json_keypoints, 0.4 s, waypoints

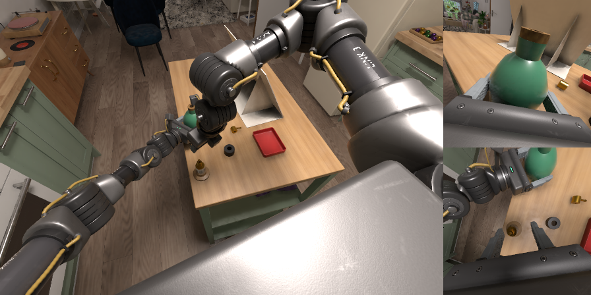R 476 -118 158, 33 13 -94, 35 -94 0, 56. L 683 -158 46, 53 -82 -22, -84 -54 0, 92. Base. Head -24 55. Camera 116 -29 651, 53 -24 -82, -41 -91 0
{"right": {"points": [436.2, -133.4, 270.7, 462.4, -82.6, 158.5, 489.3, -154.2, 158.4]}, "left": {"points": [619.8, -59.6, 72.4, 635.9, -188.4, 46.3, 729.9, -128.2, 46.2]}, "base": [0.0, 0.0, 0.000], "head": [-0.422, 0.955]}

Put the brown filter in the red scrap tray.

{"right": {"points": [525.8, -175.0, 293.6, 554.5, -127.1, 180.7, 575.6, -200.6, 180.8]}, "left": {"points": [619.7, -60.1, 72.4, 640.3, -186.1, 46.0, 725.8, -131.2, 46.0]}, "base": [-0.1, 0.0, 0.000]}
